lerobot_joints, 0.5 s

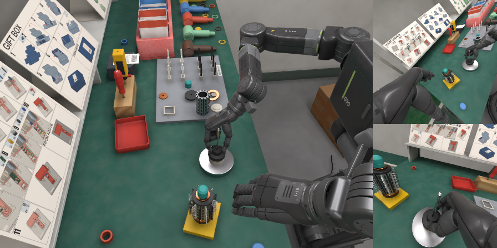R joints 83 30 -86 112 -135 68 -79, 487 18 79, 4 44 -90, 100 -8 0, 16, tips 15 25 124, 15 67 125, 7 45 63, -10 43 56, -22 42 51. L joints 94 64 -45 88 101 -100 4, 436 351 333, -9 -15 -98, -86 50 0, 96, tips 15 12 123, 21 -106 124, 4 -106 125, -13 -107 122, -28 -104 102. Torso joints 321. Base. Camera 594 593 840, -1 -67 -74, -100 6 -3
{"right_j1.pos": 82.6, "right_j2.pos": 30.2, "right_j3.pos": -86.2, "right_j4.pos": 111.6, "right_j5.pos": -135.5, "right_j6.pos": 68.0, "right_j7.pos": -78.7, "right_grip.pos": 17, "right_thumb_x.pos": 15.3, "right_thumb_y.pos": 24.8, "right_thumb_z.pos": 124.4, "right_index_x.pos": 14.7, "right_index_y.pos": 66.8, "right_index_z.pos": 125.4, "right_middle_x.pos": 6.6, "right_middle_y.pos": 44.8, "right_middle_z.pos": 62.8, "right_ring_x.pos": -10.0, "right_ring_y.pos": 42.7, "right_ring_z.pos": 56.1, "right_little_x.pos": -21.9, "right_little_y.pos": 41.7, "right_little_z.pos": 51.0, "left_j1.pos": 93.9, "left_j2.pos": 63.8, "left_j3.pos": -45.3, "left_j4.pos": 87.8, "left_j5.pos": 101.2, "left_j6.pos": -100.3, "left_j7.pos": 3.5, "left_grip.pos": 100, "left_thumb_x.pos": 15.1, "left_thumb_y.pos": 12.0, "left_thumb_z.pos": 123.1, "left_index_x.pos": 21.1, "left_index_y.pos": -105.7, "left_index_z.pos": 124.2, "left_middle_x.pos": 4.0, "left_middle_y.pos": -106.2, "left_middle_z.pos": 125.3, "left_ring_x.pos": -12.5, "left_ring_y.pos": -106.9, "left_ring_z.pos": 121.5, "left_little_x.pos": -28.1, "left_little_y.pos": -104.4, "left_little_z.pos": 102.2, "t1.pos": 321.4, "forward.pos": 0.0, "left.pos": 0.0, "turn_left.pos": 0.0}

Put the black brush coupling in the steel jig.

{"right_j1.pos": 81.9, "right_j2.pos": 30.2, "right_j3.pos": -86.6, "right_j4.pos": 111.4, "right_j5.pos": -136.4, "right_j6.pos": 67.6, "right_j7.pos": -78.5, "right_grip.pos": 1, "right_thumb_x.pos": 16.9, "right_thumb_y.pos": 35.3, "right_thumb_z.pos": 121.9, "right_index_x.pos": 16.7, "right_index_y.pos": 56.7, "right_index_z.pos": 122.9, "right_middle_x.pos": 6.6, "right_middle_y.pos": 44.5, "right_middle_z.pos": 63.5, "right_ring_x.pos": -10.3, "right_ring_y.pos": 42.2, "right_ring_z.pos": 56.4, "right_little_x.pos": -21.5, "right_little_y.pos": 41.6, "right_little_z.pos": 51.1, "left_j1.pos": 93.9, "left_j2.pos": 63.8, "left_j3.pos": -45.3, "left_j4.pos": 87.8, "left_j5.pos": 101.2, "left_j6.pos": -100.3, "left_j7.pos": 3.5, "left_grip.pos": 100, "left_thumb_x.pos": 15.1, "left_thumb_y.pos": 12.0, "left_thumb_z.pos": 123.1, "left_index_x.pos": 21.1, "left_index_y.pos": -105.7, "left_index_z.pos": 124.2, "left_middle_x.pos": 4.0, "left_middle_y.pos": -106.2, "left_middle_z.pos": 125.3, "left_ring_x.pos": -12.5, "left_ring_y.pos": -106.9, "left_ring_z.pos": 121.5, "left_little_x.pos": -28.1, "left_little_y.pos": -104.4, "left_little_z.pos": 102.2, "t1.pos": 321.5, "forward.pos": 0.0, "left.pos": -0.1, "turn_left.pos": 0.0}
